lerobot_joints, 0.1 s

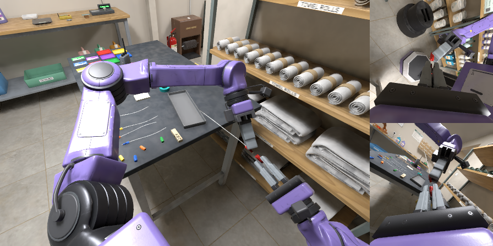R joints 96 26 60 109 108 -41 -49, 462 138 135, 25 96 13, 61 -26 75, 11. L joints 122 60 59 97 123 92 -43, 471 190 163, -22 -68 -71, -58 -49 65, 8. Torso joints 615. Camera 105 62 557, 49 55 -68, 75 -66 0
{"right_j1.pos": 95.9, "right_j2.pos": 26.4, "right_j3.pos": 60.4, "right_j4.pos": 109.0, "right_j5.pos": 108.1, "right_j6.pos": -40.8, "right_j7.pos": -48.8, "right_grip.pos": 12, "left_j1.pos": 122.2, "left_j2.pos": 60.2, "left_j3.pos": 59.2, "left_j4.pos": 97.3, "left_j5.pos": 122.5, "left_j6.pos": 91.7, "left_j7.pos": -43.4, "left_grip.pos": 9, "t1.pos": 615.3}

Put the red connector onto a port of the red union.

{"right_j1.pos": 95.9, "right_j2.pos": 26.4, "right_j3.pos": 60.4, "right_j4.pos": 109.1, "right_j5.pos": 108.1, "right_j6.pos": -40.8, "right_j7.pos": -48.8, "right_grip.pos": 6, "left_j1.pos": 121.6, "left_j2.pos": 59.7, "left_j3.pos": 59.5, "left_j4.pos": 97.9, "left_j5.pos": 122.9, "left_j6.pos": 89.6, "left_j7.pos": -42.5, "left_grip.pos": 8, "t1.pos": 615.3}
